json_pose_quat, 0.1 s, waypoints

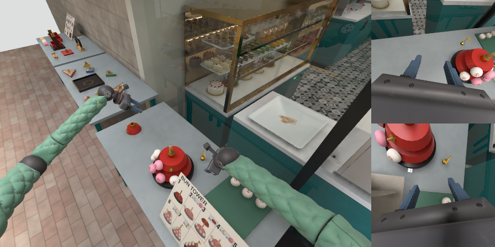R 813 -79 235, 30 43 -85, 95 -3 32, 71. L 915 461 289, 54 -54 -64, -71 -71 0, 56. Base. Camera 313 -254 998, 61 39 -69, 53 -85 -1
{"right": {"position": [0.813, -0.079, 0.235], "rotation": [0.039, -0.666, -0.695, -0.269], "gripper": 0.071}, "left": {"position": [0.915, 0.461, 0.289], "rotation": [0.163, 0.837, -0.347, 0.391], "gripper": 0.056}, "base": [0.000, 0.000, 0.000]}

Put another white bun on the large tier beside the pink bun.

{"right": {"position": [0.823, -0.127, 0.220], "rotation": [0.079, -0.691, -0.666, -0.271]}, "left": {"position": [0.916, 0.461, 0.289], "rotation": [0.164, 0.836, -0.352, 0.388]}}
